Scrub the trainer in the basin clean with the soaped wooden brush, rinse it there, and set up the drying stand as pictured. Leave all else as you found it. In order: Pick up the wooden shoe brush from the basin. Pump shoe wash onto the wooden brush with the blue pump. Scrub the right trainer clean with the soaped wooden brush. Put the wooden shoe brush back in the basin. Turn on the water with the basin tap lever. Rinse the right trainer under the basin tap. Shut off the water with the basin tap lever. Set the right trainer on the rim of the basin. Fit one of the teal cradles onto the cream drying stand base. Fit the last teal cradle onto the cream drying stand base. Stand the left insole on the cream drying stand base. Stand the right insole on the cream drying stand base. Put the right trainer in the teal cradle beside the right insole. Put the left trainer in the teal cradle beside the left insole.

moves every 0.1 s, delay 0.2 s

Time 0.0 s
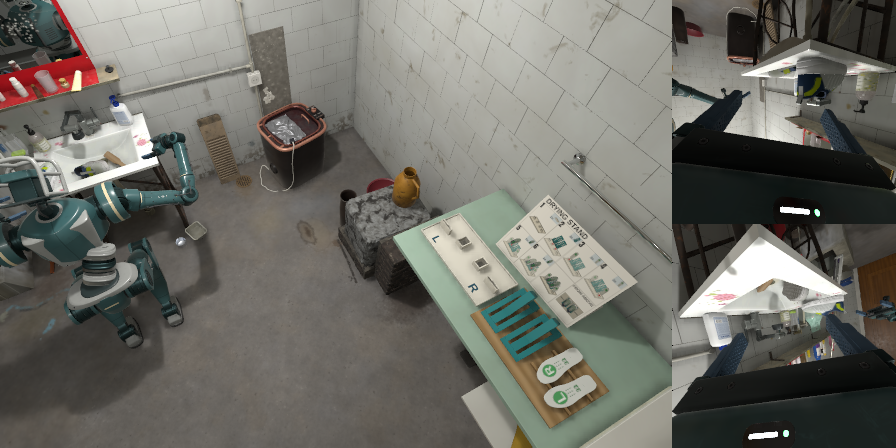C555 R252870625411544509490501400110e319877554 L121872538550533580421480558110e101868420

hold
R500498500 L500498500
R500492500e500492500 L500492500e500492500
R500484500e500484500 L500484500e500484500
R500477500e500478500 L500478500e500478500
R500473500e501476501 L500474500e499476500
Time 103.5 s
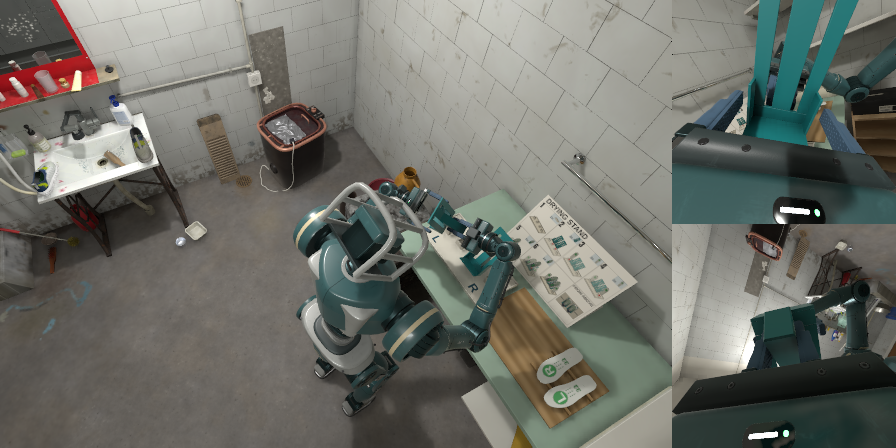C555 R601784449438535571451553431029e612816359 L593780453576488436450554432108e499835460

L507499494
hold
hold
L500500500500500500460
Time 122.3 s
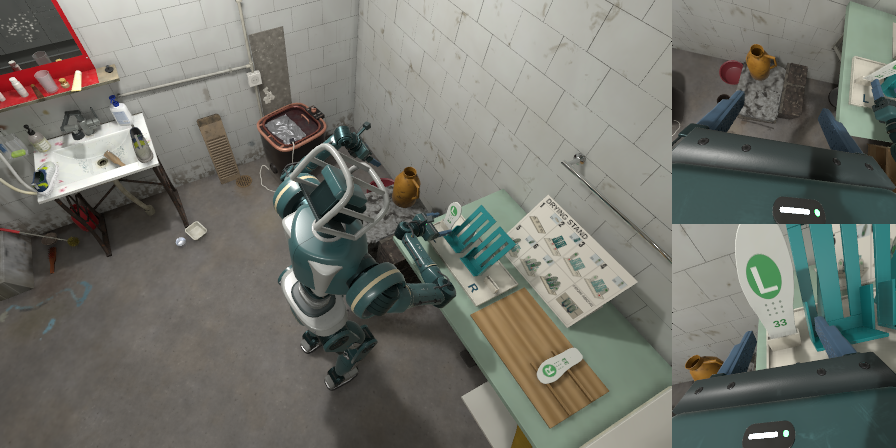C555 R612840483586535537537505407082e590812393 L539800547558576528543501410104e455812526

R527499435512526517500e506502463
R526500434512528517500e503502461
R524501434513528516500e501502461
R523502434514529515500e499501459
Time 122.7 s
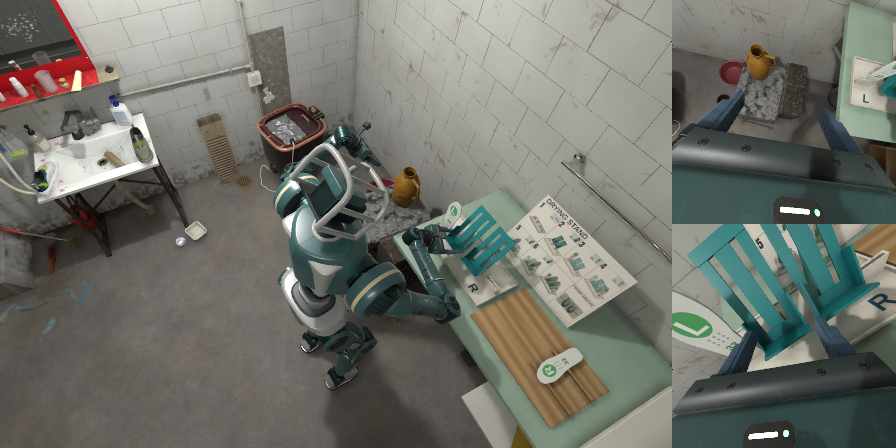C555 R622839458584552513500525403082e592813377 L539800547558576528543500410104e455812526

R521503434515529514500e497500459
R520502435515529514500e495498459
R520503437516529513500e494496460
R520504438516530512500e493495461
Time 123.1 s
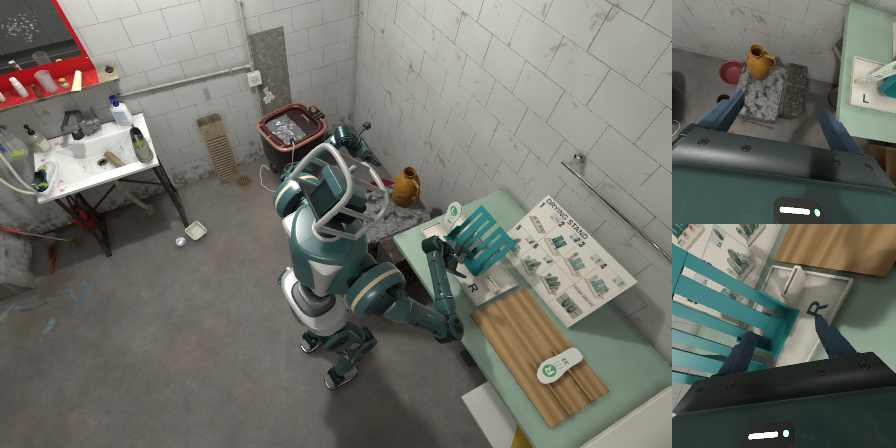C555 R631840430572569493455539420082e591813360 L539800547558576528543500410104e455812526

R521505441517530511500e492494464
R522505443517530510500e491493466
R523505446518530509500e490492470
R525505449518530508500e491493475
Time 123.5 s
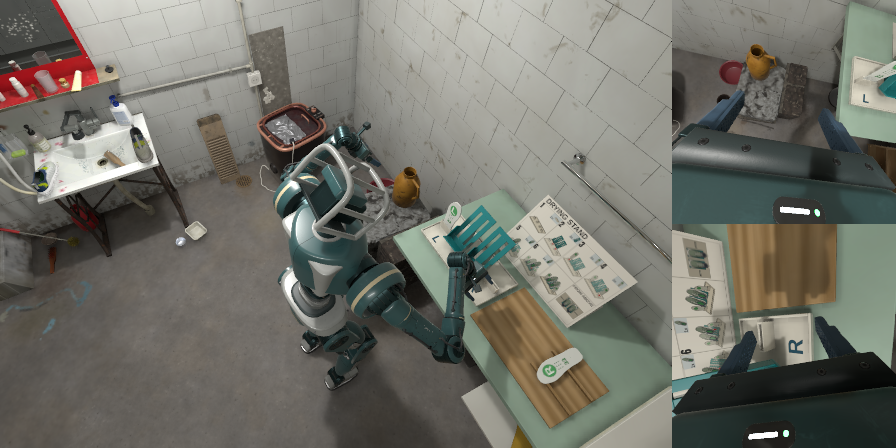C555 R639842408556582485423543453082e589812347 L539800547558576528543500410104e455812526

R528505452518530507500e492494481
R530505455519530506500e494496486
R533504458520530505500e496497492
R536503460520530505500e500499499
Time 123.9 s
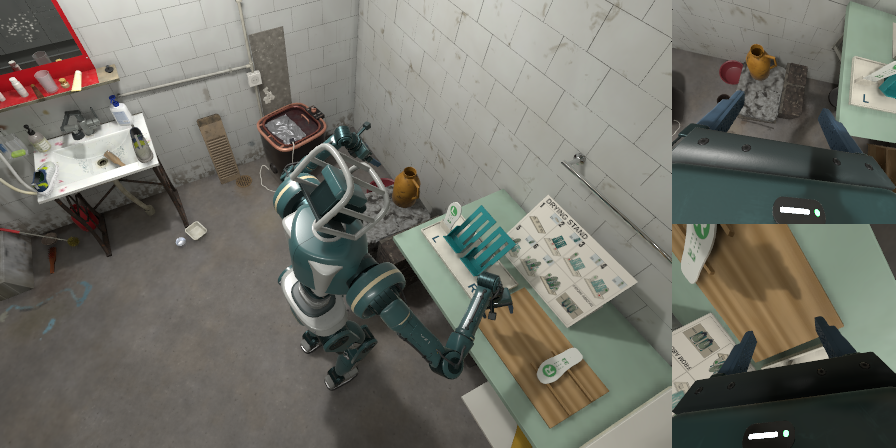C555 R652845385537592488408538509082e585808335 L539800547558576528543501410104e455812526

R540502462520530504500e505498505
R542501464521530503500
R544500466521529502500
R542499469519526501500
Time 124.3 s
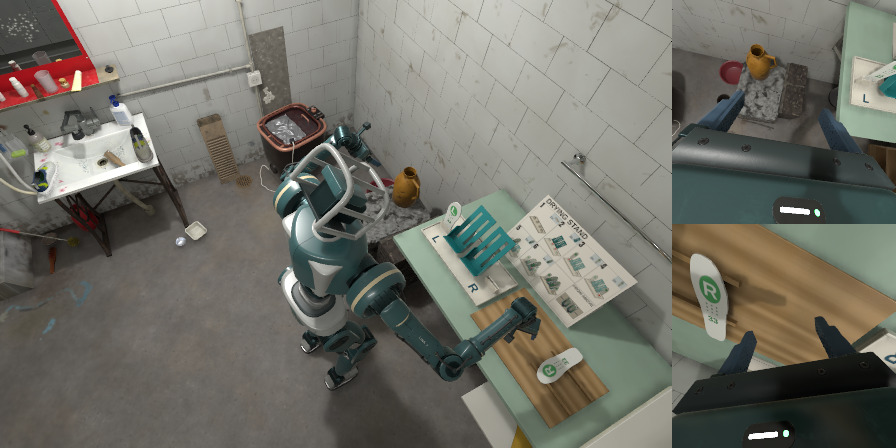C555 R669846369527596503421521557082e587807336 L539800547558576528543501410104e455812526

R527500481512517500500
R511500493
hold
hold
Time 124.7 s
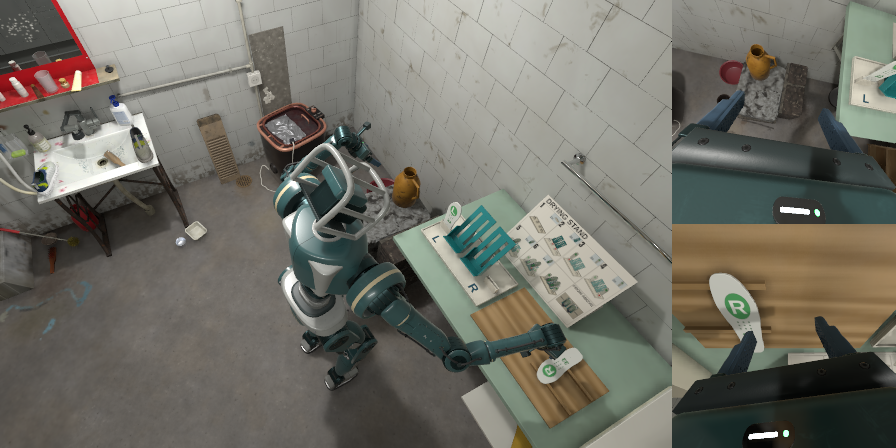C555 R680846360528595514438506579082e592804341 L539800547558576528543501410104e455812526

hold
R500500500500500500500
B500499500
B502495500
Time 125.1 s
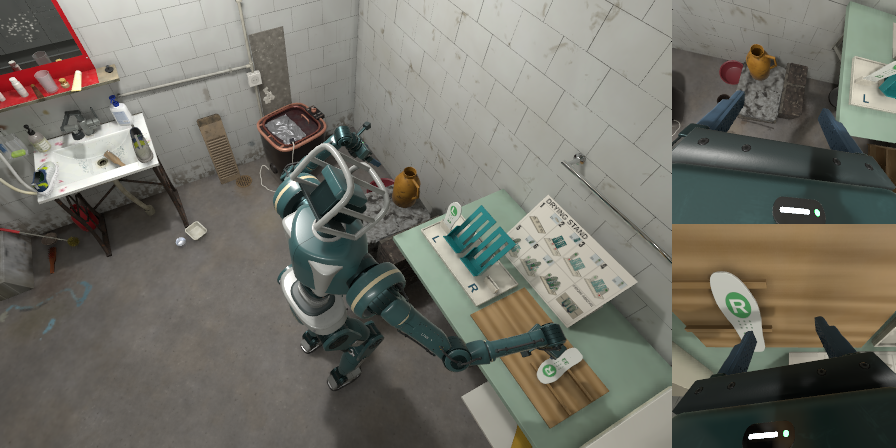C555 R681846360528595513438507578082e592804341 L539800547558576528543501410104e455812526

B505488501
B508481502
B510474503
B512470503
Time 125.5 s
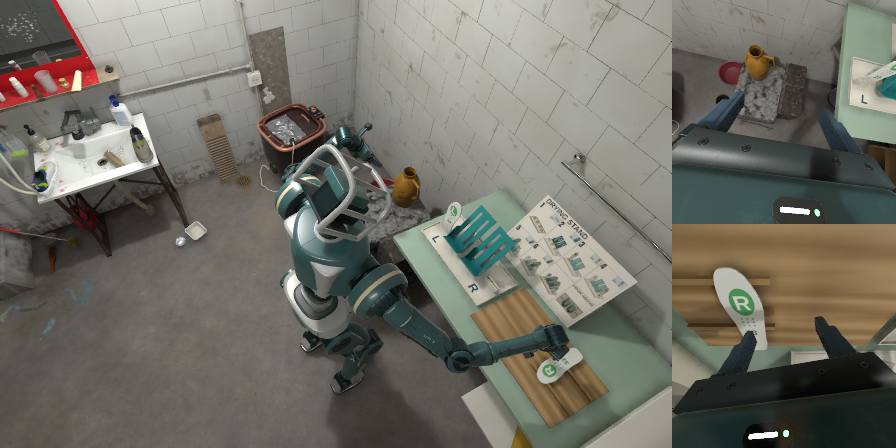C555 R684845358528595514438507578082e596804339 L543800545558576528543500410104e459812523

B513468503
B513469503
B511472503
B509478502
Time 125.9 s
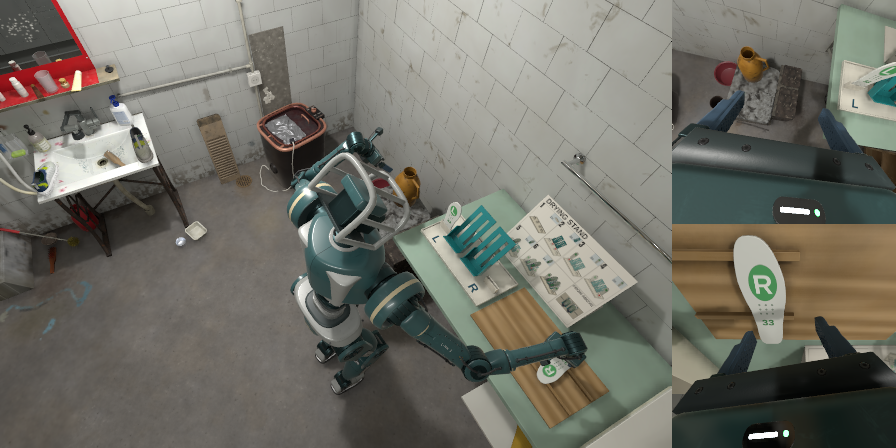C555 R695846353528595514437507578082e605804334 L552800538558576529544501410104e467812518

B506485501
hold
hold
hold
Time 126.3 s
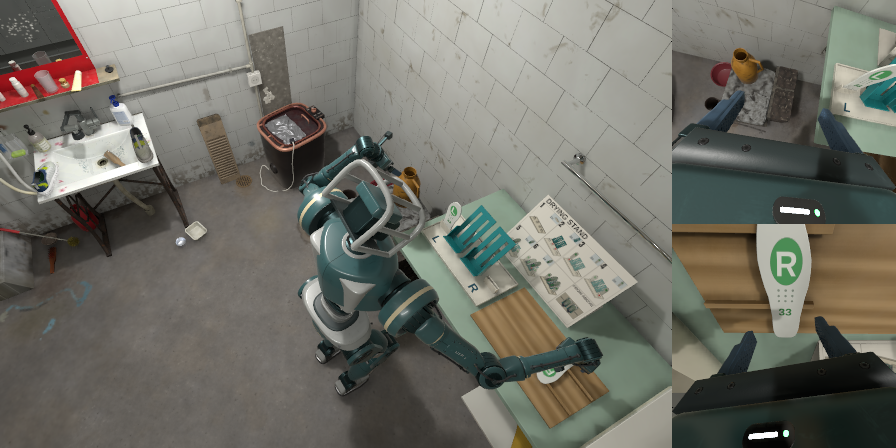C555 R704846349528595514437507577082e614804329 L559800534557577529544501410104e475812512

hold
hold
hold
hold
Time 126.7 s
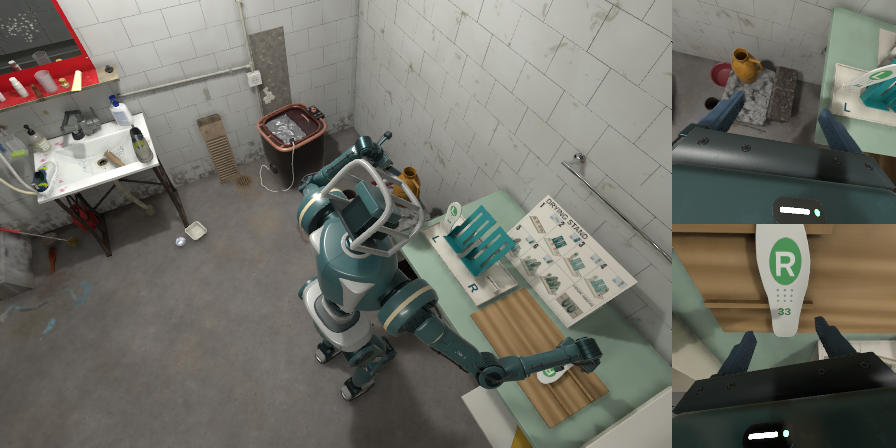C555 R703846349528595514437507577082e614804329 L559800534558576529544501410104e475812512

R504508503502507501496
R508517506504514502500
R510522507504515503500
R509521506503513502500
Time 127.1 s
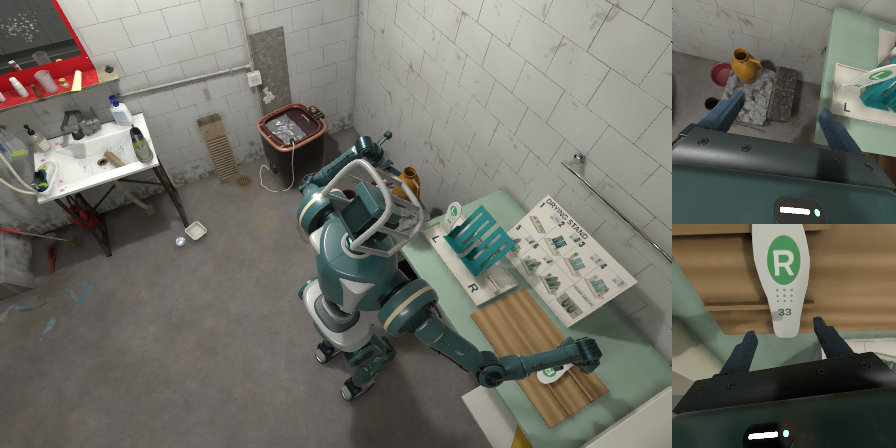C555 R705849350528595514445504583078e616805332 L559800534558576529544501410104e475812512

R507520504502509501500
R505520503
R505520502500501500500
R504518502
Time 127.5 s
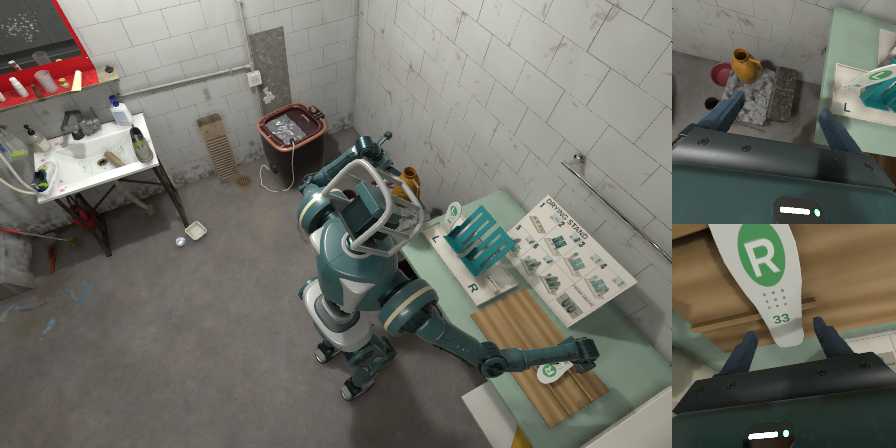C555 R708858352528595513456500590078e618805338 L559800534558576529544501410104e475812512

R502511501
hold
hold
R500500500500500500460
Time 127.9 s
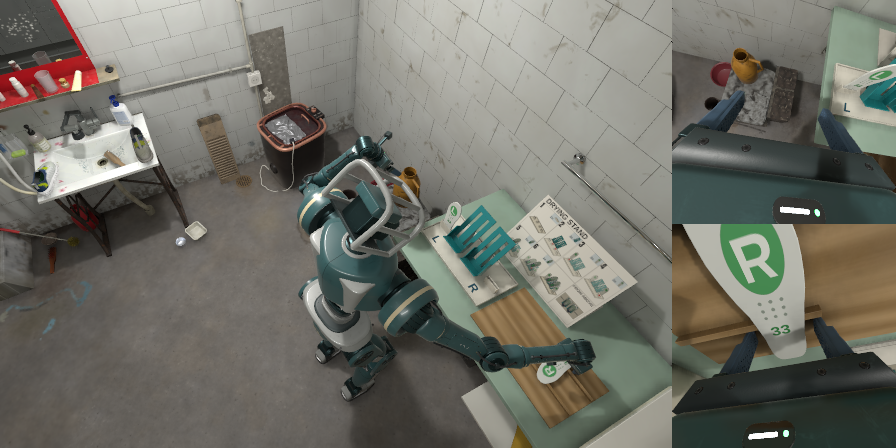C555 R709863353527595513456500590078e619804341 L559800534558576529544501410104e475812512

R500500500500500500460
R501500500500500500460
R500500500500500500460
R500500500500500500460
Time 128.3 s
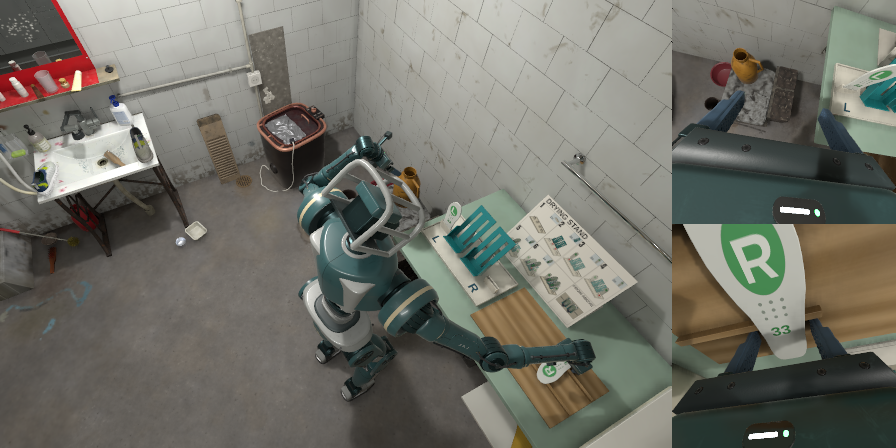C555 R709863353528595513456500590060e619804341 L559800534558576529544501410104e475812512

R500500500500500500490
R500500500500500500490
R500500500500500500490
hold
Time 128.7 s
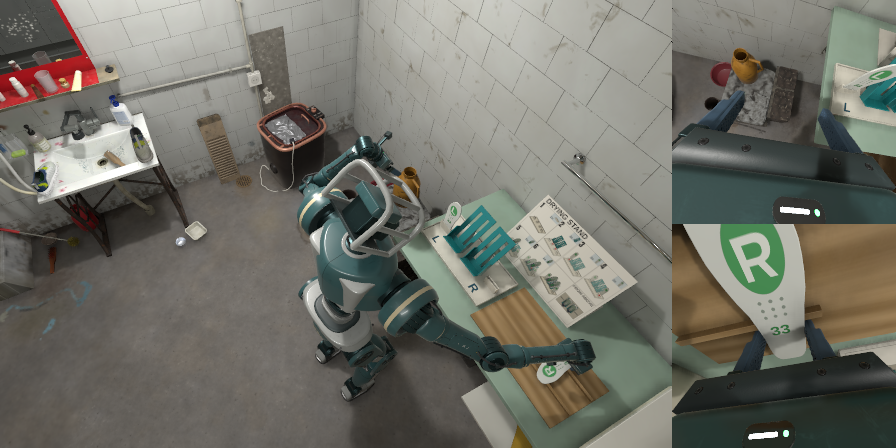C555 R709863353528595513456500590053e619804341 L559800534558576529544501410104e475812512

hold
hold
hold
hold
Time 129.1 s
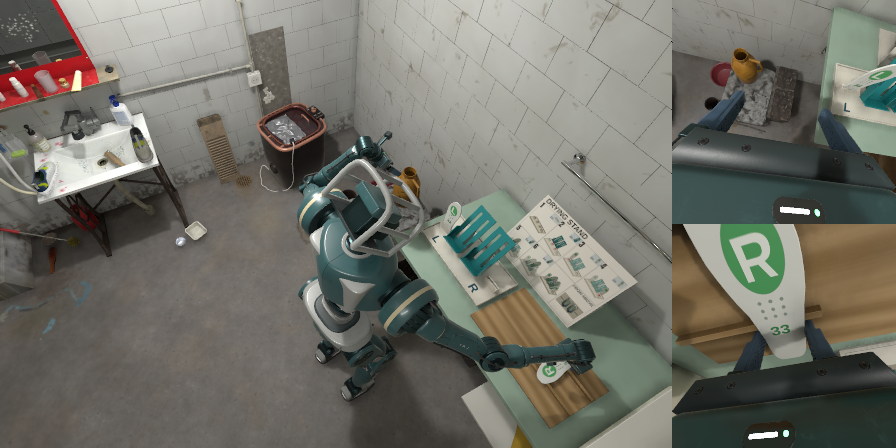C555 R709863353528595513456500590053e619804341 L559800534558576529544501410104e475812512

hold
R500501501
hold
hold
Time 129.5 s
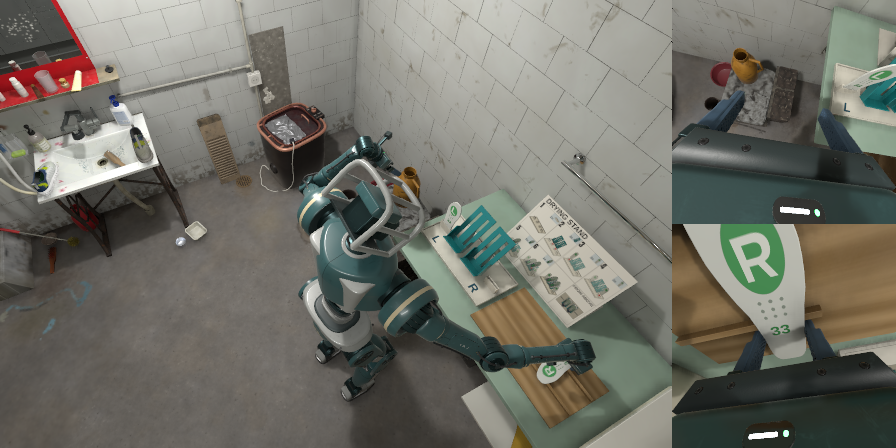C555 R709863353528595513456500590053e619804341 L559800534558576529544501410104e475812512

R499478500
R498456501499499500500
R494452505495492498500
R488465513491485496500
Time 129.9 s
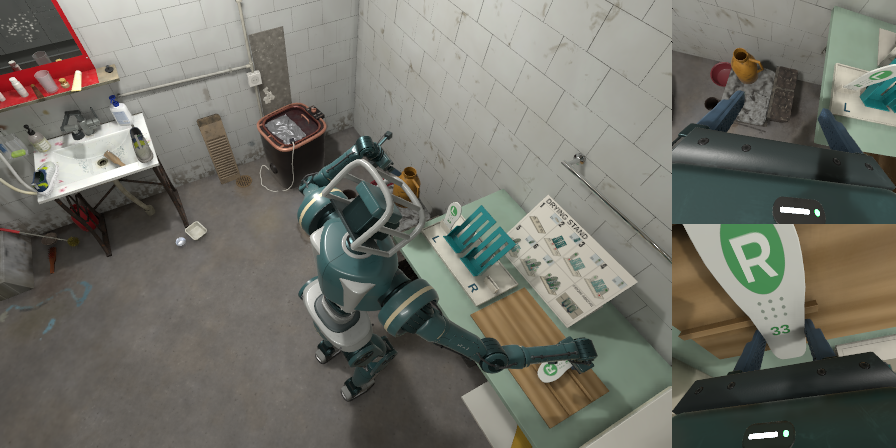C555 R709854353528595513456501590053e619804339 L559800534558577529544501410104e475812512

R482480520486477493500e488509483
R479489524482471492500e486508481
R477494526481468491500
R477494527481468491500
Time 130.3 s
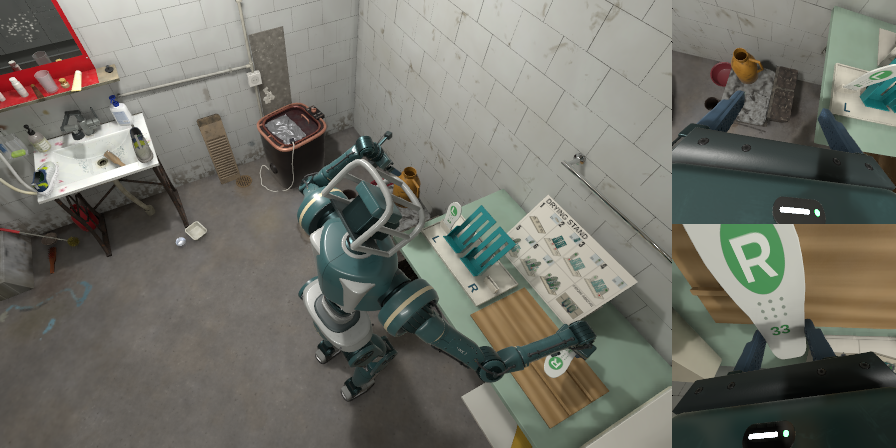C555 R703844359533594505436518575053e616806334 L559800534558577529544501410104e475812512

R477494528481468490500
R477493528481468490500
R478493528481468491500
R478493529480469491500e498494489
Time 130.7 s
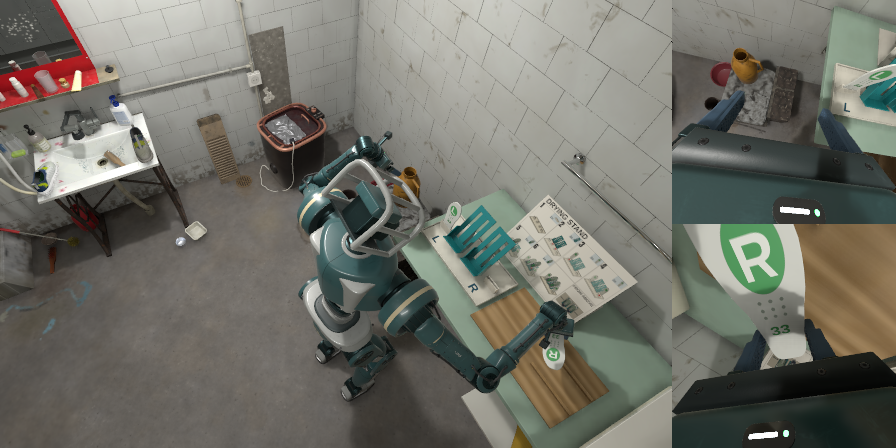C555 R692841372548588498415547523053e610808325 L559800534558577529544501410104e475812512

R478493529480469490500
R477493529481468491500
R477493530481468491500
R477493530481469491500
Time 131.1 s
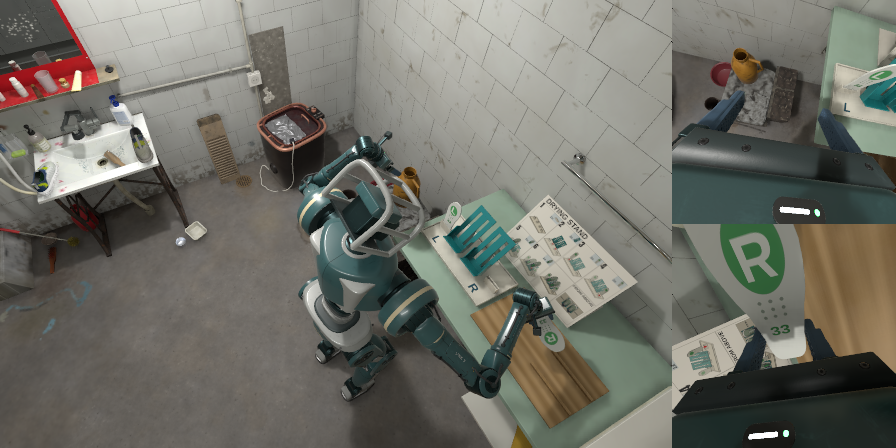C555 R683838382560580498422558476053e609806322 L559800534558576529544501410104e475812512

R476493530481469490500
R476493531481469490500
R476493531481468491500e505493500
R476493531481468491500e506492502
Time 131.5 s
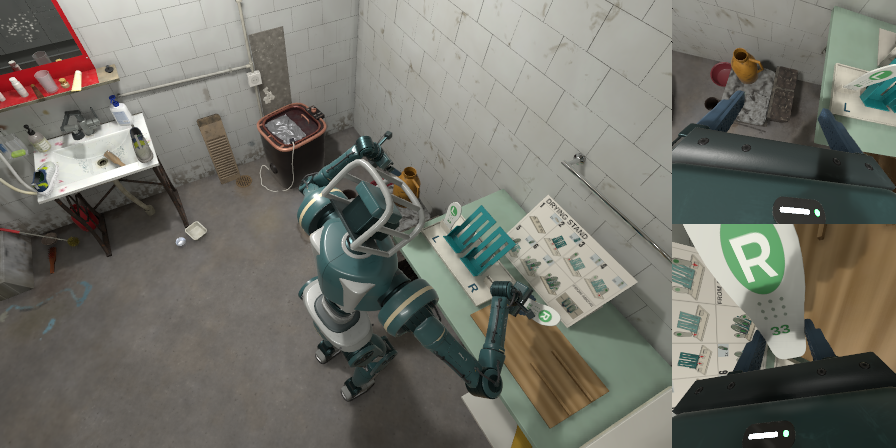C555 R673835395570571507453553430053e610804321 L559800534558576529544501410104e475812512

R476493531481469491500e506494503
R475494532481469491500
R474494532481468490500
R476495531481469490500
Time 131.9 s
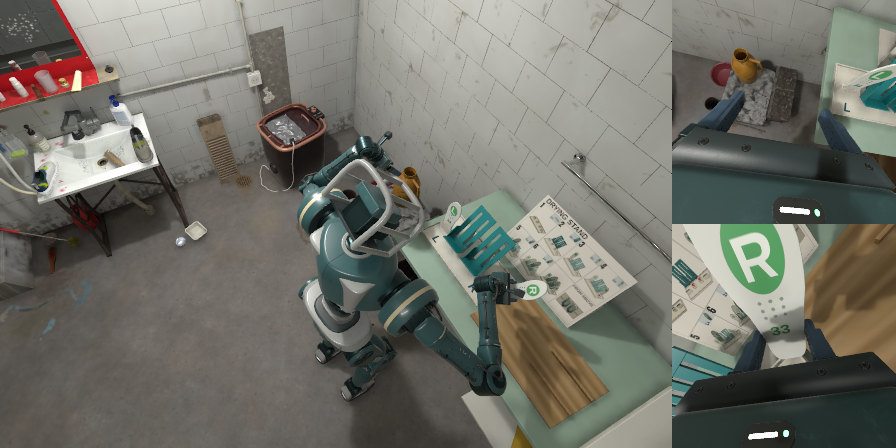C555 R662832408573565521498533406053e612802322 L559800534557577529544501410104e475812512

R483499529484473492500
R494505526487479494500
R510513522492487497500
R521517517497495499500
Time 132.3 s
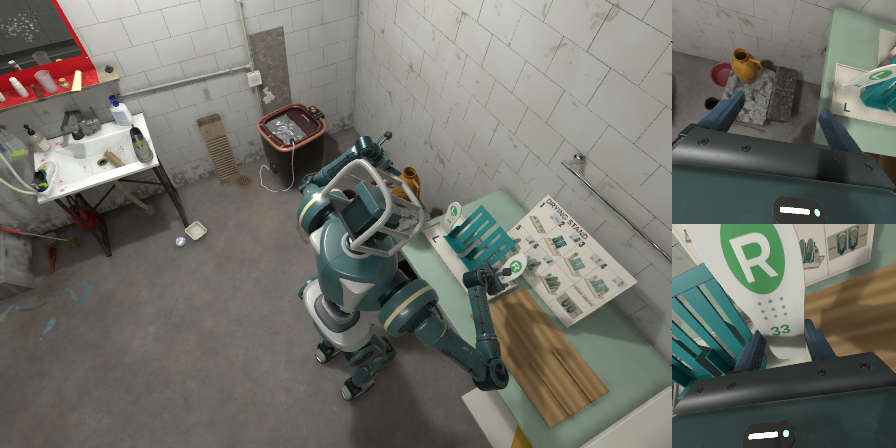C555 R654831422569563536544504410053e615802327 L559800534558577529544501410104e475812512

R518514510
R509506504
R503502501
hold
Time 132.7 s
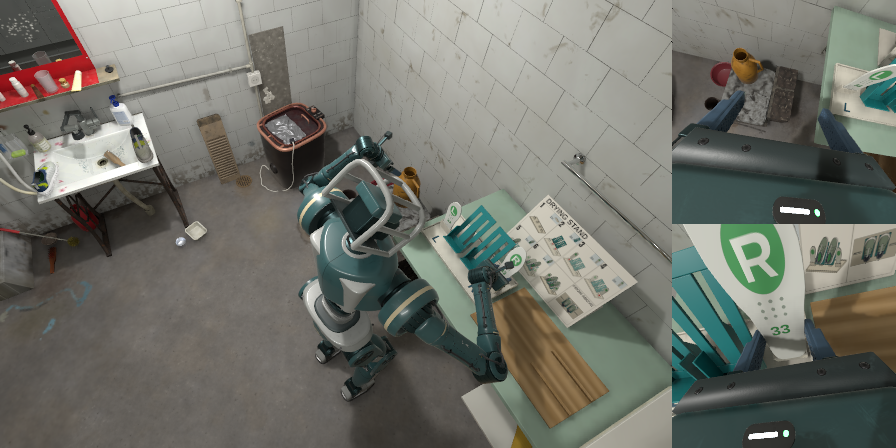C555 R660837427568563538548501412053e616804331 L559800534558577529544501410104e475812512

R501500500500500500500
hold
hold
hold
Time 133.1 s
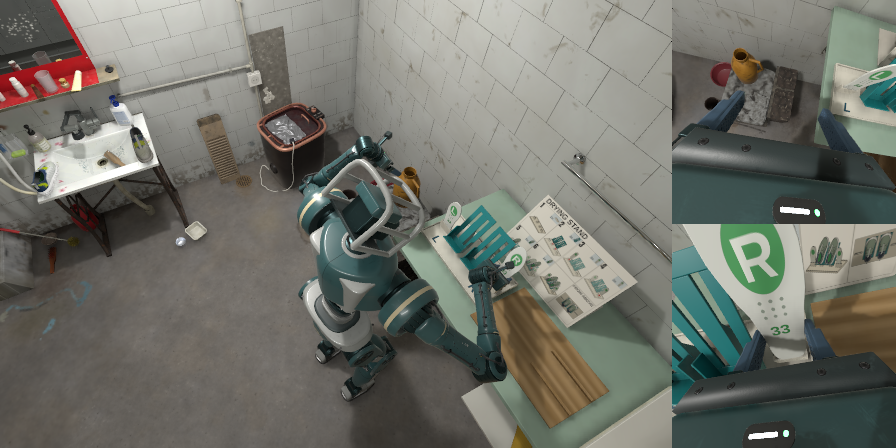C555 R661837427568563538548501412053e616804331 L559800534558576529544501410104e475812512

R500506502
R500512504501501500500
R501511504e500503503
R503506502
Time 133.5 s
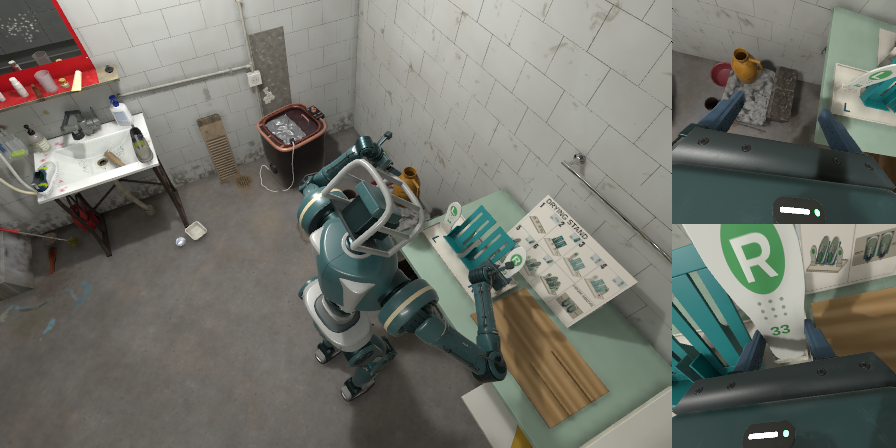C555 R661839428568563538547502412053e615806332 L559800534558576529544501410104e475812512

R504503501
R503503501501499499500
R500502500503500495500
R496501498505500490500
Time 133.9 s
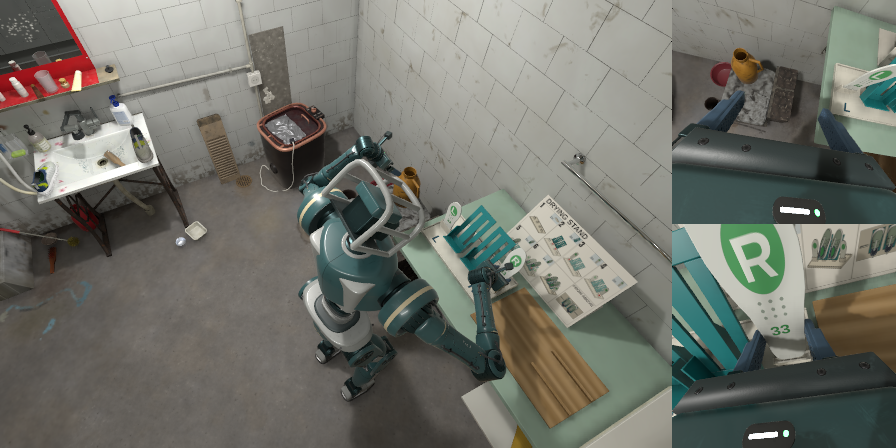C555 R662841429568562538548502412053e615806333 L559800534558576529544501410104e475812512

R493500497506500486500
R492501496507500485500
R491503496507499486500
R491505497506499487500
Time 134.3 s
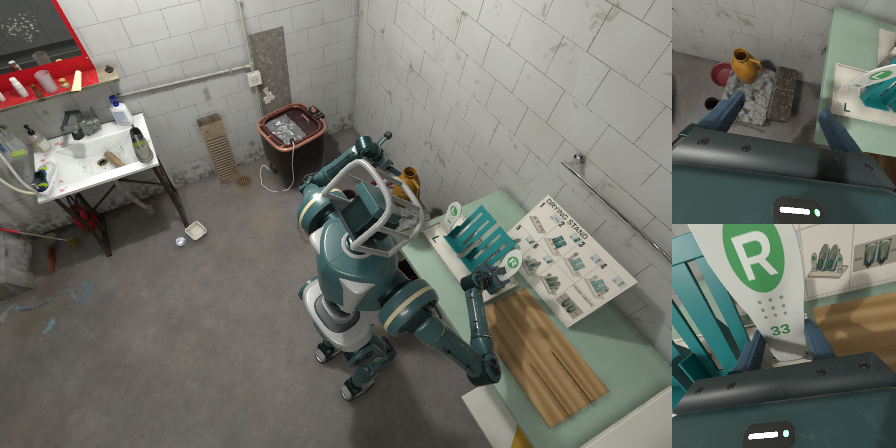C555 R660841428579545542547501412053e611810329 L559800534558576529544501410104e475812512

R493505498504499492500
hold
hold
hold
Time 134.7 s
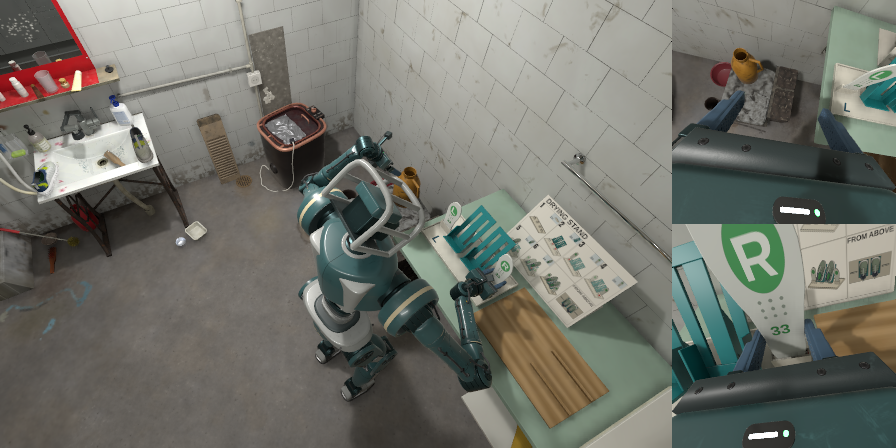C555 R657842427583531545547501412053e607813328 L559800534558577529544501410104e475812512

R500508500
R500515500
R500519500
R500518500
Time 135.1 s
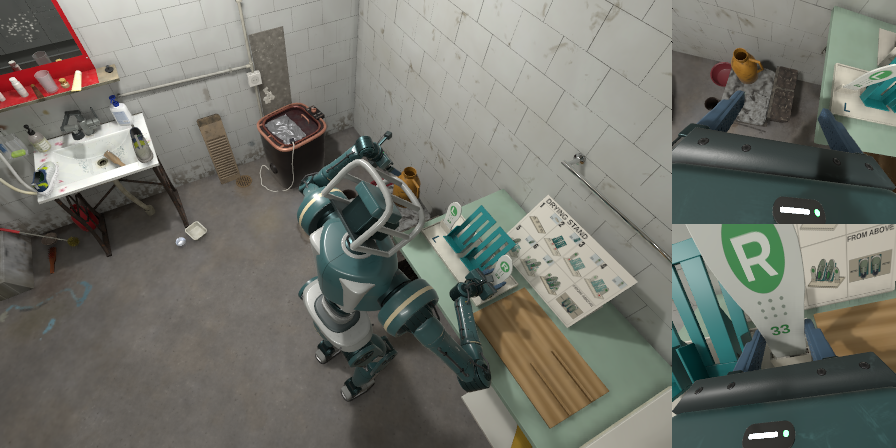C555 R657844426584531545547501412053e606814328 L559800534558576529544501410104e475812512

R500513500
R500508501
Re503497500
hold
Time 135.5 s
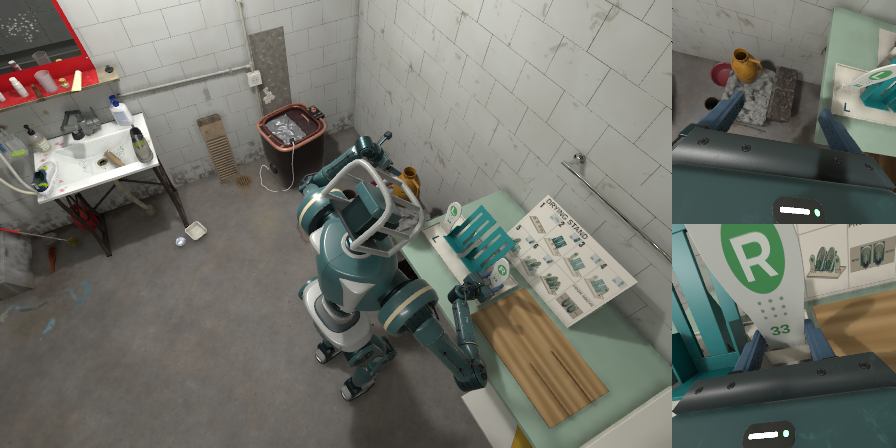C555 R657849426584531545547501412053e604816328 L559800534558576529544501410104e475812512

hold
R500502501500499501525 L511524491499502503500
R500501500 L522549481498505506500
R501500500500500500500 L527560476497506507500
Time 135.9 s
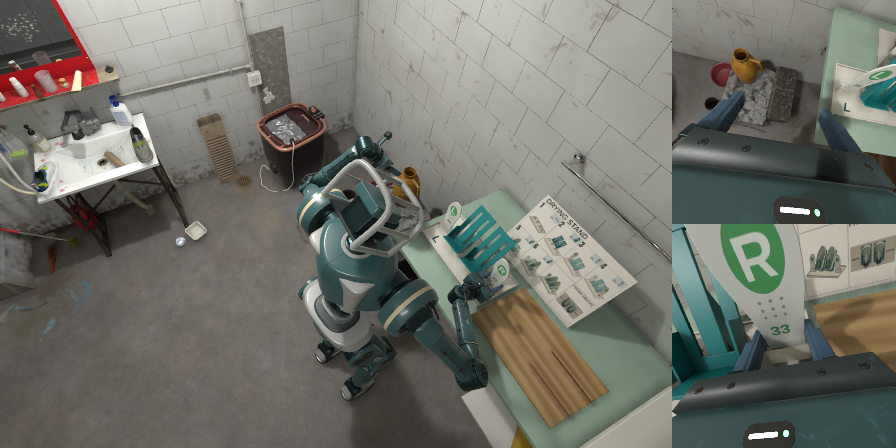C555 R657849426584531545547501412053e605815328 L559800534557577529544501410104e475812512

L526559476497506506500
R500498500 L525558476497506506500
R496497498 L526559476497506506500
R481492490500500499500 L526558477498506506500
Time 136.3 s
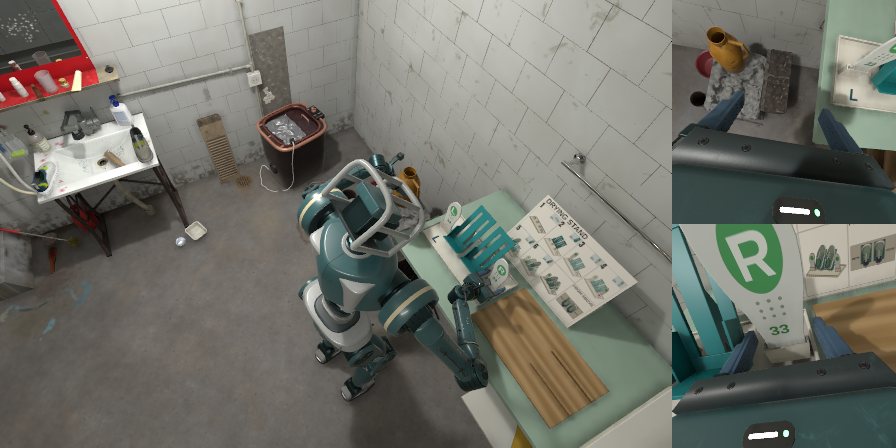C555 R657849426584532545547501412078e605815328 L572828523551584520535501406104e479821504

R466486482499500499526 L524554478498506506500
R468480480493499498500 L514534485
R482476482485498496500 L505512495499501501500
R499473486476496494500e516477493
